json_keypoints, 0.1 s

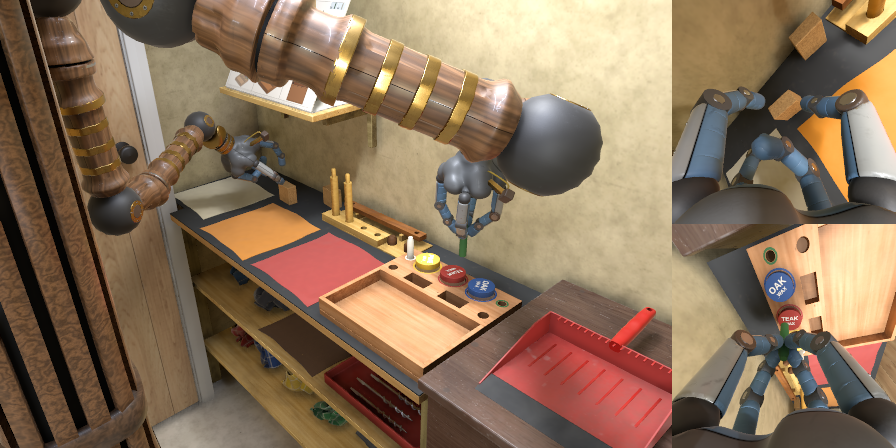R 667 -206 981, 8 14 -99, -48 87 8, 11, tips 0 -15 178, 15 0 179, 0 16 179, -16 0 178. L 639 507 901, 71 -3 -71, -5 -100 0, 70, tips 0 45 179, 50 0 179, 0 -45 179, 26 0 114. Base. Camera -171 -857 1531, 54 71 -46, 78 -63 -5
{"right": {"points": [656.7, -222.3, 1099.3, 673.8, -219.2, 979.6, 659.2, -192.3, 982.2], "thumb": [0.0, -14.8, 178.2], "index": [14.6, 0.0, 178.5], "middle": [0.1, 15.5, 178.6], "ring": [-15.9, 0.0, 178.2]}, "left": {"points": [554.3, 510.9, 986.3, 637.1, 462.0, 901.6, 641.2, 551.9, 901.4], "thumb": [0.0, 45.1, 179.0], "index": [49.6, 0.0, 178.9], "middle": [-0.1, -44.5, 178.9], "ring": [26.0, 0.0, 113.7]}, "base": [0.0, 0.0, 0.000]}

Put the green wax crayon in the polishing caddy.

{"right": {"points": [653.1, -266.6, 1089.5, 668.0, -259.4, 970.2, 659.4, -241.4, 971.9], "thumb": [0.0, -6.5, 173.3], "index": [2.3, 0.1, 171.5], "middle": [0.9, 3.4, 171.7], "ring": [-4.8, 0.0, 172.2]}, "left": {"points": [554.2, 511.0, 986.3, 637.0, 461.8, 901.6, 641.0, 552.2, 901.5], "thumb": [0.0, 45.2, 178.9], "middle": [-0.1, -45.2, 179.7], "ring": [26.1, 0.0, 113.7]}, "base": [0.0, 0.1, 0.000]}
